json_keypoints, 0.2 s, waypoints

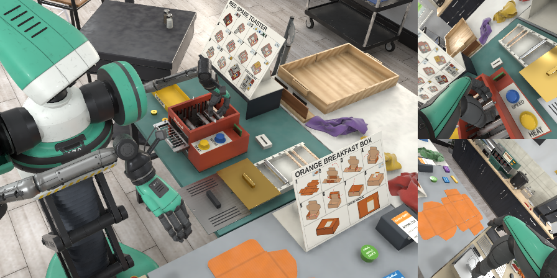R 482 87 430, 0 0 -100, 94 34 0, 96, tips 15 -12 123, 21 106 124, 4 106 125, -13 107 122, -28 104 102. L 10 587 215, -4 -24 -97, -3 -97 24, 28, tips 15 -25 125, 24 -68 126, 7 -69 126, -10 -40 66, -22 -39 59. Base. Camera 1061 -251 1320, -58 45 -68, 58 81 4
{"right": {"points": [481.7, 86.9, 550.3, 426.9, 67.5, 430.4, 536.2, 106.6, 430.3], "thumb": [15.0, -12.0, 123.1], "index": [21.1, 105.6, 124.2], "middle": [4.0, 106.3, 125.3], "ring": [-12.5, 106.7, 121.6], "little": [-28.1, 104.4, 102.2]}, "left": {"points": [14.7, 615.6, 331.4, 9.8, 563.3, 220.9, 11.1, 610.1, 209.2], "thumb": [15.0, -25.3, 124.6], "index": [24.0, -68.5, 125.5], "middle": [6.5, -68.6, 125.8], "ring": [-9.9, -39.9, 65.7], "little": [-21.5, -39.2, 59.3]}, "base": [0.0, 0.0, 0.000]}

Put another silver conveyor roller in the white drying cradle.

{"right": {"points": [481.0, 86.7, 550.2, 426.3, 67.6, 430.2, 535.7, 106.1, 430.2]}, "left": {"points": [-64.7, 586.2, 314.6, -67.3, 526.5, 207.9, -65.2, 571.9, 193.1], "thumb": [15.2, -25.5, 124.7], "index": [24.2, -68.4, 125.8], "middle": [6.5, -68.7, 125.9], "ring": [-9.9, -40.0, 65.6], "little": [-21.3, -39.2, 59.2]}, "base": [0.0, -0.1, 0.000]}
